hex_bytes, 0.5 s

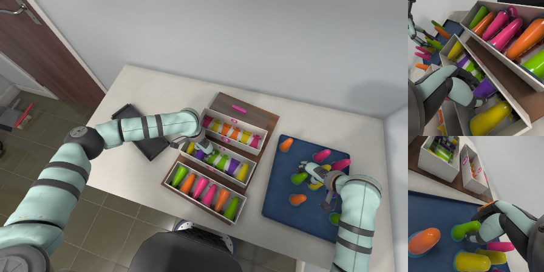R 327 691 154, 0 100 0, -41 0 91, 25, tips 13 21 104, 18 59 106, 4 58 105. L -43 713 260, -23 97 11, -86 -26 44, 24, tips 13 -20 104, 18 -56 106, 3 -56 105. Base. Camera 760, -4 91 42, 100 5 0

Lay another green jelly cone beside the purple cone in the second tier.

7FD7FC808800800800F8981F8BA7D57F976F7E37F97AC7EB8007F980E800800800E397EE80980180C80080380B7F1800800800800
